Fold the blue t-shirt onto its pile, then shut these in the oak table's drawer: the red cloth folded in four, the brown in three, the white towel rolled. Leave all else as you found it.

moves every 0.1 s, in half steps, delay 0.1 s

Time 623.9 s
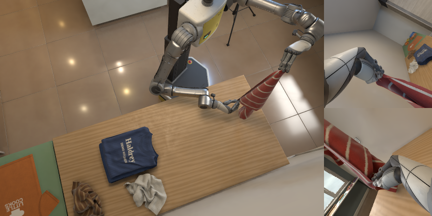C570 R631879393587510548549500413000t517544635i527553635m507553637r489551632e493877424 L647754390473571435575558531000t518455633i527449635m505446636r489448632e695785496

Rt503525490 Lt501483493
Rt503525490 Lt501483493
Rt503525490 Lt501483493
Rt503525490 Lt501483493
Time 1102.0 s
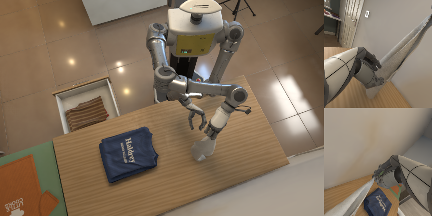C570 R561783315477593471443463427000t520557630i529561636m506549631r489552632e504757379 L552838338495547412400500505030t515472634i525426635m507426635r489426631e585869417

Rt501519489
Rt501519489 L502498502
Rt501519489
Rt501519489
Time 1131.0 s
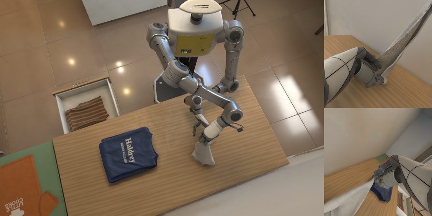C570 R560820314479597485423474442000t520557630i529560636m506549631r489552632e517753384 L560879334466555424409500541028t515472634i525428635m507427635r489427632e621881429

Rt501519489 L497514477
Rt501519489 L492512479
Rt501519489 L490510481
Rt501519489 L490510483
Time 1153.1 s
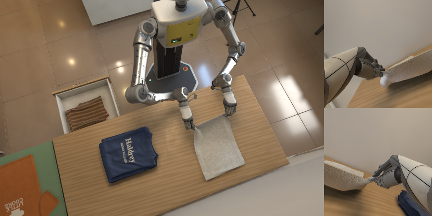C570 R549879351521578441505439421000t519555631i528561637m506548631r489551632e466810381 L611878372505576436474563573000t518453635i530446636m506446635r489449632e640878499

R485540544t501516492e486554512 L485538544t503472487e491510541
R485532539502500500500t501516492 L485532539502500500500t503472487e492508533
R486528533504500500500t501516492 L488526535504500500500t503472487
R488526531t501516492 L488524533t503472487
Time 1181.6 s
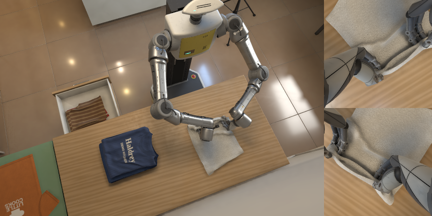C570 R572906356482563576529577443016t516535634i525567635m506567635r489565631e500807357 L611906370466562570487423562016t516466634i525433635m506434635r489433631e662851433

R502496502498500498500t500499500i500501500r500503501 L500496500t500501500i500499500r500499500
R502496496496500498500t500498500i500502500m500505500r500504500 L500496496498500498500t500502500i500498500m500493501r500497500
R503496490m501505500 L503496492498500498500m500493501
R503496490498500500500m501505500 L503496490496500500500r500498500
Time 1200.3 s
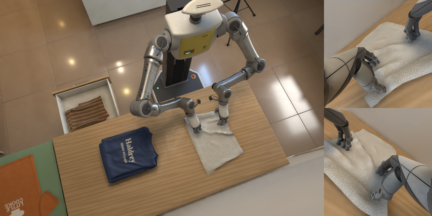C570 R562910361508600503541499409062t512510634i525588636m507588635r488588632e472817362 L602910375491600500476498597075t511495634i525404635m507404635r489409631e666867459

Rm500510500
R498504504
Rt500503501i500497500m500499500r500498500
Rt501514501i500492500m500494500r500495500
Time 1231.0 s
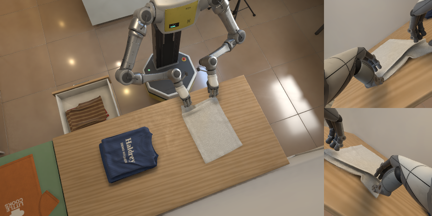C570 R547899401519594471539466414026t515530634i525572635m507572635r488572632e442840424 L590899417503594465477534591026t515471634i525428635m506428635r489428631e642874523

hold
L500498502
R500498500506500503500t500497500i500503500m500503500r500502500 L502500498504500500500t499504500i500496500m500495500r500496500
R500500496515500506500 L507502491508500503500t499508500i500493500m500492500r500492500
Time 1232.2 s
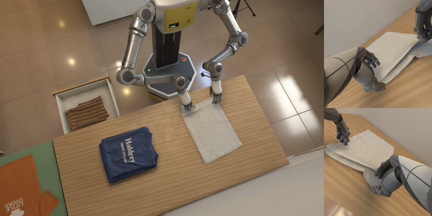C570 R547901400506599508541505409032t515527634i525575635m507575635r488575632e446827417 L594902410497598483476516596059t512487634i525412635m506411635r489411631e643868513

R503500494525500509500 L510504483512500503500
R501500494525500509500 L512502483512500503500
R501500494525500509500 L512504483512500503500
R503500494525500509500e532470486 L510502481512500503500e506478468
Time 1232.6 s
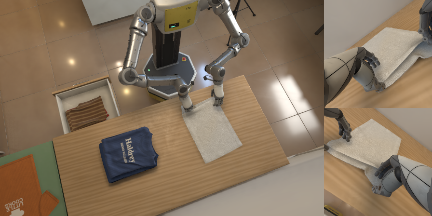C570 R547902399500596528540526412032t515527634i525575635m507575635r488575632e451821414 L596903406493599492475506597059t512487634i525411635m506411635r489411631e644865508

R502504496519500506500 L508506487510500503500
R500508498 L505508495
R498510502 L500510502
R498512504 L498510504500500500500
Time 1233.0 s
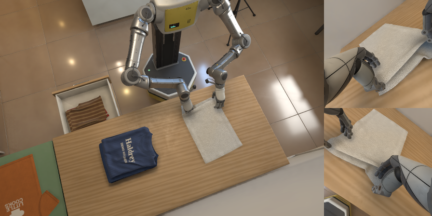C570 R548903398496592539539537416032t515527634i525575635m507575635r488575632e455818412 L598905404492600498475500597059t512487634i525411635m506411635r489411631e645863504

R500514502 L500512502
R500514500 L500514502
R500512500 L500514502
R498512502 L500512502
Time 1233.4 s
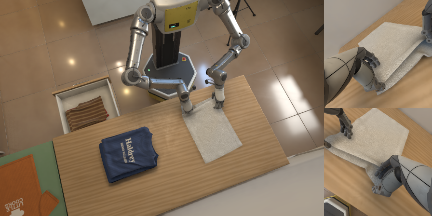C570 R548907398496592539539537416032t515527634i525575635m507575635r488575632e455820413 L598908404491600498475500597059t512487634i525411635m506411635r489411631e644864505

R497510506 L500508504500500500500t500502500i500497500m500497500r500498500
R495504509
R493502511 L499502506t499503499i500497500m500496500r500497500
R491502511 L499502508t499505500i500497501m500495501r500497500
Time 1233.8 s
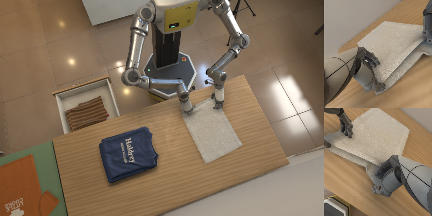C570 R547908399496592538539537416031t515527634i525575635m507574635r488575631e455821413 L598910404492600498475500597062t512488634i525409635m506410635r489409631e643864505

R491500509 L497502508
R491500509m500500501 L497502506t499506500i500497500m500494501r500496500
R491500511r500501500 L497502506r500498500
R491500511 L497502508t499506499i500496499m500492500r500495500
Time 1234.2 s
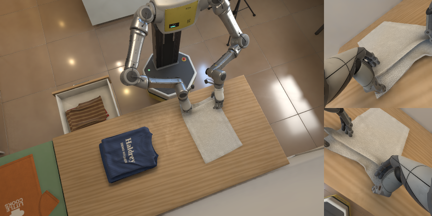C570 R545908401496592538539536415031t515527634i525575635m507574635r488574631e453822413 L597910405492600498475500597071t511494634i525406636m506406635r489405631e643865506

R491502511i500499501 L499502508t499505500
R493502511 L499502508i500495500m501491500r500495500
R493500511m499501500 L499502508t500501500i500497500r500498500
R491500511m499502501 L497502508t500502500i500495500m500492500r500496500
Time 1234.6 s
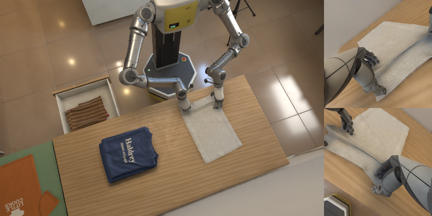C570 R544908403496592538539536415030t515527634i525574636m507573635r489575631e451822414 L597910407492600498475500597084t510499634i525400635m507397635r489400631e644865507

R491502511i500501499 L497500508i500497500
R491502511 Lt499505500i500495500m500493500r500495500
R491502511r501500500e500492498 L499502506t500502500i500498500m500497501r500497500
R491502511m500502500e500492498 L499502508t499504500i500496500m500495500r500495500
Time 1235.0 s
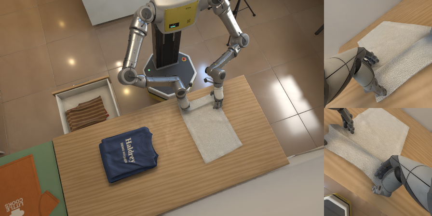C570 R542908404496592538539536415031t515527634i525574635m506574635r489575631e450822415 L596910407492600498475500597092t510502634i525396635m507392635r488396631e644866508

R493500511m501502500e498502502 L497500508m500497501r500497500
R493502511 L497500508t499505500i500496500m499495500r500495500
R491502511 L497500506m499498501r500497500
R491500511m500501501r499499500 L497502506t499504499i500497500m500496500r500495500
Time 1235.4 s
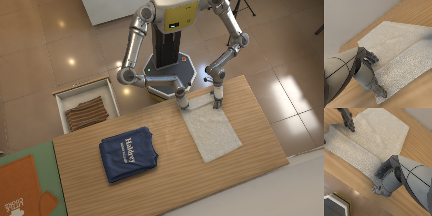C570 R541908406496592538539536415031t515527634i525574635m507575635r490575631e448821415 L596910409492600498475500597101t509507634i525391635m507387635r488391632e644866509

R493500509 L499502506i500497500m500497500
hold
Lt500501500m500499500
Lm499500500
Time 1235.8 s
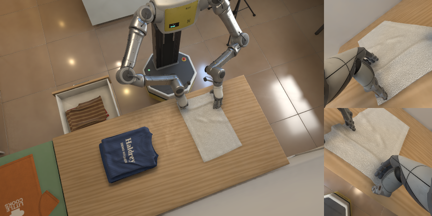C570 R540908407496592538539536415031t515527634i525574635m507575635r489575631e447821415 L596910409492600498475500597104t509509633i525388635m507385635r488387632e644866509

Lm500501500
hold
Lm500502501
hold
Rm499501501 Lm499503501
R500496504 L498494502
R498488504 L498482502
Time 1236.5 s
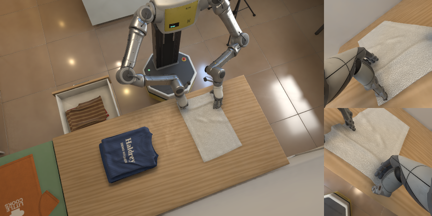C570 R540908407496592538539537416031t515527634i525574635m506574635r489575631e447821415 L596910409492600498475500597104t509510633i525388635m507385635r488387632e644866509

R498480502 L500472502m500503500
R500474502 L500468502m500501500
R504478502t500499500i500501500m501500499r500501500 L498476504t501495501i500503501m501503500r500503500
R506490501 L495488505502500500500t501492501i500506501m500506500r500507500
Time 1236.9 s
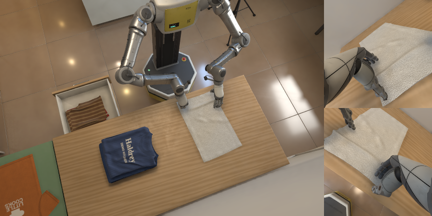C570 R540904408496592538539537415032t515527634i525574635m506575636r489574631e446819415 L596904409491600498475500597104t509510633i525388635m506389636r488387632e645865508

R506496501498500500500 L493494505t502489500i500509500m500509499r500510500
R508498501496500500500r500501500 L493496505504500502500t502490500i500510500m500510500r500511500
R508498501496500500500 L493496507t502491500i500509499m500510500r500511500
R506498501 L493496507504500500500t501496500i500509500m500505500r500509500
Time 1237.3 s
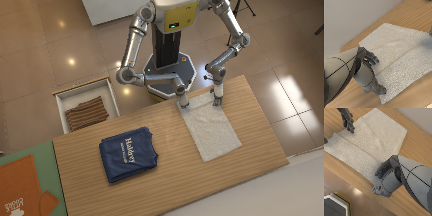C570 R541903407496593536539535415033t515526634i525575635m507575635r488576631e448819414 L594903411490600500475497597079t511496634i525401636m506401635r488401632e645864507

R506496501498500500500 L491498507504500500500t501495500i500504500m500505500r500504500
R508496501496500498500 L491496507504500502500t500501500i500499500m501500500r500503500
R508498501496500498500 L491496507504500502500t500495500i500502500m500502500
R506498503496500500500 L493496507504500500500t500499500i500501500r500501500
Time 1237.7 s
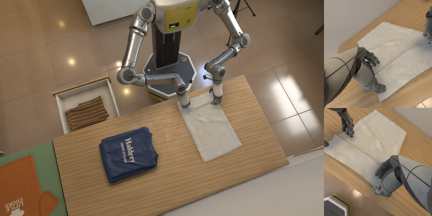C570 R543903407497594535539533414033t515526634i525575635m507575635r488576631e448820414 L593903412489599503475494597073t511493634i525404636m507404635r488406632e644864507

R506498501 L493496507504500500500t500498500i500501500
R508498501498500500500 L493496507t500490500i500505500m500504500
R508498501496500498500 L493498507504500500500t500498500i500502500m500503500r500503500e503494490
R506498503 L493500507506500503500t501496500i500505500m500506500r500506500
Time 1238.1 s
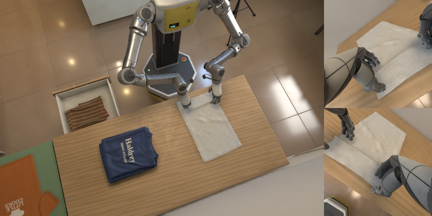C570 R545903407497594533539531414033t515526634i525575635m507575635r488576631e449820414 L591903413489599506475492597063t512487634i525408636m506407635r489406632e644864506

R504500502 L493498507506500503500t501496500i500506500m500507500r500510500
R504500502498500500500 L493498509506500503500t501492500i500510500m500510500r500511500
R504500500 L493500509506500503500t502490500i500511500m500511500r500511500
R504500500498500500500 L493502509506500501500t501495500i500507500m500507500r500504500
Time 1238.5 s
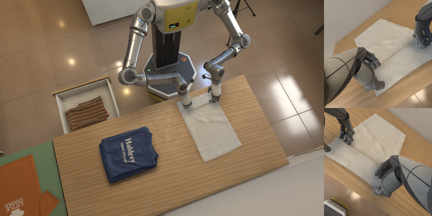C570 R546903407498595531540530413033t515526634i525575635m507575635r488576631e450821414 L590903415487599510475487596048t513481634i525416636m506416635r489418632e644863504

R504500500 L493502509506500501500t500494499i500504499m500502499r500504500
R502500502498500500500 L493500509506500503500t500501500i500502500m500501500
R504500502496500498500 L493498509506500503500t500499500i500503500m500504500r500503500
R504500500 L493500509508500503500t500498500i500501500m500501500
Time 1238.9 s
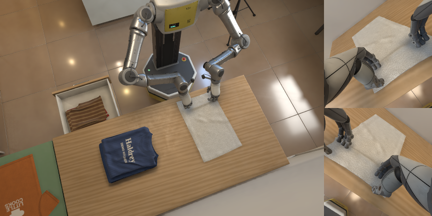C570 R547903406499595530540528413033t515526634i525575635m507575635r488576631e451822414 L588903416485598514476482595038t514476634i525422635m506421635r489423632e643863504

R504500500498500500500 L493500509508500503500t501488498i499506499m500503499
R504498500498500500500 L493500509506500501500t500498500i500501500m500501500
R504500500498500500500 L495500509506500501500t500497499i500503499m500502500
R504500502498500500500 L493500509506500503500t499505501i501498501m500501501
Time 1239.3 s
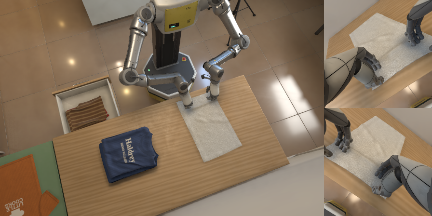C570 R548904406499596529540527412033t515526634i525575635m507575635r488576631e451823414 L587904418484597520476477594029t515470633i524426635m506424635r489424632e643863503

R504502502 L493502507504500502500
R502508502 L498508504
R500512502e506506501 L500512502
R500514502e504504500 L500514502
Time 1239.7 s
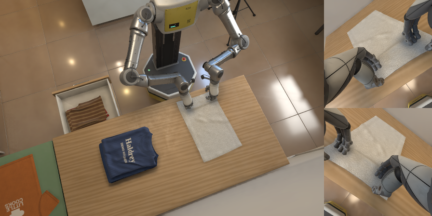C570 R548905406499596528540526412033t515526634i525575635m507575635r488576631e452824414 L586905419483596522476474594033t515474634i525425636m506425636r489424632e642864503

R500512502 L500514502
R500512502 L500514502
R497510508 L497510508
R494504515 L494504515
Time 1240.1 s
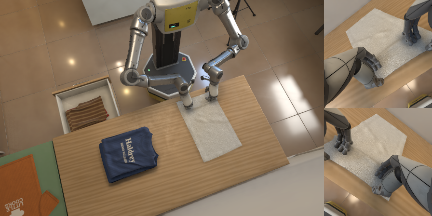C570 R548908406499596528540526412033t515526634i525575635m507575635r488576631e453825415 L586908419483596522476474594033t515474634i525425636m506425635r489424632e642865503

R491500521 L493500523
R491500523 L493500525i499500499
R493500525 L493502523m500499500
R493500523500500500500 L491502523
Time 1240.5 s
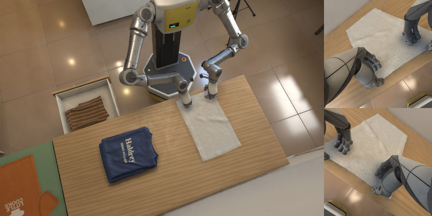C570 R547909411499596528540526412033t515526634i525575635m507575635r488576631e451827416 L584908424483596521476475594033t515474634i525425635m506425635r489424632e642866507

R491500523 L493500525
R491500525 L493500525
R491500523m499500501 L491500523m501499501
R493500523e496502502 L491500525
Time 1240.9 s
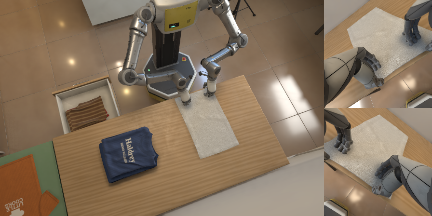C570 R545909415500596528540525412033t515526634i525575635m507575635r488576631e449828417 L583908428483596521476475594033t515474634i524425635m506425635r489424632e642867509

R493502523496500500500e496506503 L493502525496500498500
R493504523486500496500e491522511 L493504523489500495500
R491504523481500494500e486530516 L493506521483502494500
R491506523479500491500e486532518 L493506521479500493500
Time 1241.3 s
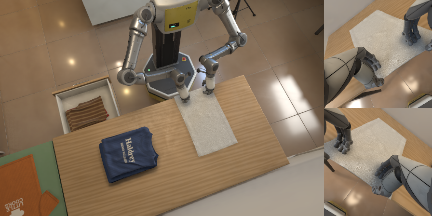C570 R544909419501598521540518410033t515526634i525575635m506575636r488576631e447831418 L581909432485598515476481595033t515474634i524425635m507425635r489424632e642869513

R493508521479500491500 L493506523479500493500i501500501m499499501
R493506521479500491500 L493506523479500491500
R493508521479500491500t500499500i500501500m500502500r500501500 L493508521477500491500t500501500i500499500m499499500r500499500e498514536
R494508519475500491500 L494510519475500491500
